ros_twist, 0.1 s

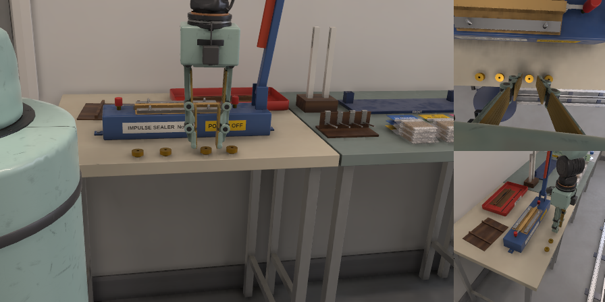R 497 -374 42, 0 0 -100, -10 -100 0, 42. Base. Camera -530 -194 408, 91 -20 -36, -20 -98 4

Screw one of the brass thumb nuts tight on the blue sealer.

twist: {linear: {x: -0.002, y: 0.002, z: -0.038}, angular: {x: 0.00, y: 0.00, z: 0.00}}
gripper: {position: 0.012}
cmd_vel: {linear: {x: 0.000, y: 0.000}, angular: {z: 0.00}}
